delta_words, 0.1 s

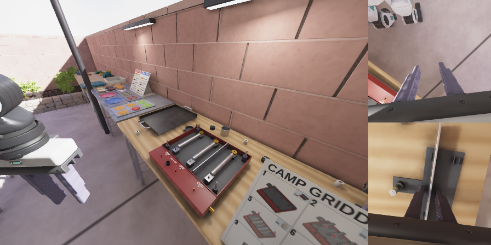R 605 498 170, 0 100 -1, 57 -1 -82, 26. L -278 314 162, 0 100 0, -100 0 -3, 47. Base. Camera 1379, 0 52 85, 100 0 0

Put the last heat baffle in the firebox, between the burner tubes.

R down 1 tipaway 0 close 26 L right 0 tipaway 0 B500500500
